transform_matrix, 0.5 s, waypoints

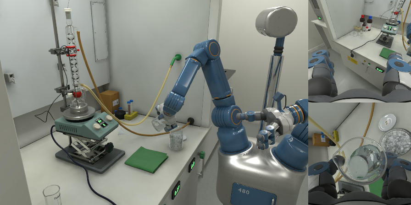R 165 -452 163, -56 -46 -68, 22 71 -67, 65, tips 0 -42 115, 15 45 117, -15 45 117. L 416 -35 319, 50 -81 -29, -83 -55 10, 115, tips 0 72 116, 15 -71 117, -15 -71 117. Camera 1144 0 637, -84 -43 -34, -46 89 0
right matrix: -0.796 0.220 -0.564 0.165 0.526 0.712 -0.465 -0.452 0.300 -0.667 -0.682 0.163; gripper: 0.065; thumb: 0.000 -0.042 0.115; index: 0.015 0.045 0.117; middle: -0.015 0.045 0.117
left matrix: 0.245 -0.829 0.503 0.416 -0.189 -0.550 -0.814 -0.035 0.951 0.105 -0.291 0.319; gripper: 0.115; thumb: 0.000 0.072 0.116; index: 0.015 -0.071 0.117; middle: -0.015 -0.071 0.117

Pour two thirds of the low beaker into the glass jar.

right matrix: -0.811 0.265 -0.522 0.163 0.561 0.605 -0.565 -0.448 0.166 -0.751 -0.639 0.168; gripper: 0.050; thumb: 0.000 -0.023 0.109; index: 0.015 0.027 0.114; middle: -0.015 0.027 0.113
left matrix: 0.245 -0.829 0.504 0.416 -0.188 -0.550 -0.814 -0.035 0.951 0.104 -0.291 0.319
